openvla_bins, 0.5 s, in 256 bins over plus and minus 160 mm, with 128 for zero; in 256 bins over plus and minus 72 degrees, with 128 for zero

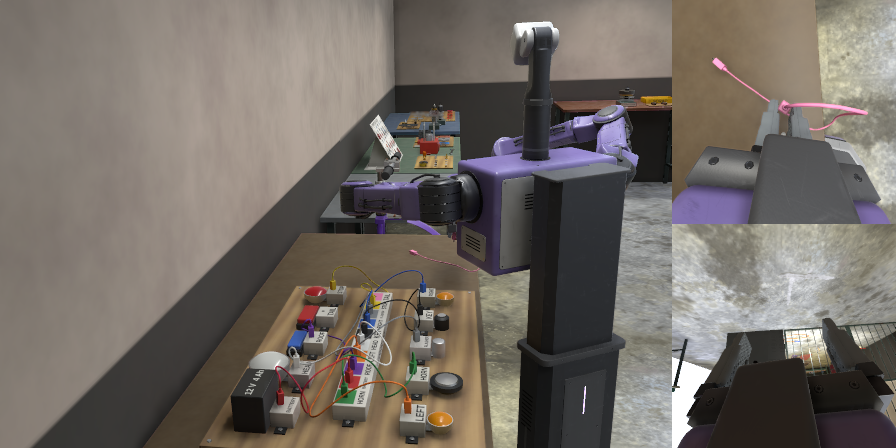R 663 -70 2105, 57 79 24, -1 -29 96, 94. L 377 30 2020, 12 63 76, 91 24 -34, 16. Base. Camera 749, -4 -96 -29

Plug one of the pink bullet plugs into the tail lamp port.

141 145 147 128 129 122 254 183 118 115 129 129 116 0 128 128 128
